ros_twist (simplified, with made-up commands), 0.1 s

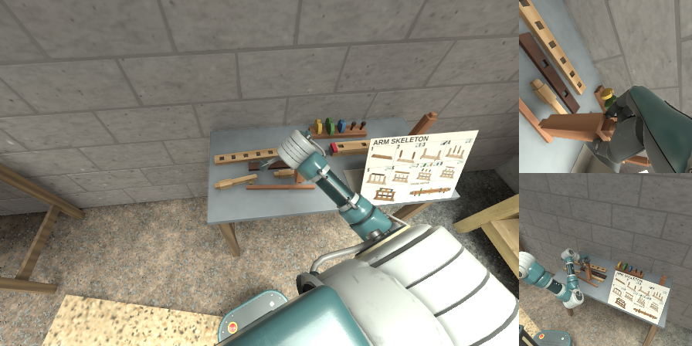R 446 -373 226, -14 -48 -86, 96 -28 0, 18, tips 15 23 124, 15 67 125, 7 44 65, -10 42 58, -21 41 53. Base. Head -27 56. Camera 116 -37 788, 50 -25 -83, -45 -89 0

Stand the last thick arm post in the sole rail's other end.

twist: {linear: {x: 0.055, y: -0.229, z: 0.046}, angular: {x: 0.00, y: 0.00, z: 0.00}}
gripper: {position: 0.003}
thumb: {thumb_x: 0.000, thumb_y: 0.000, thumb_z: 0.000}
index: {index_x: 0.000, index_y: 0.000, index_z: 0.000}
middle: {middle_x: 0.000, middle_y: 0.000, middle_z: 0.000}
ring: {ring_x: 0.000, ring_y: 0.000, ring_z: 0.000}
little: {little_x: 0.000, little_y: 0.000, little_z: 0.000}
cmd_vel: {linear: {x: 0.000, y: 0.000}, angular: {z: 0.00}}
head: {pan: 0.00, tilt: 0.00}
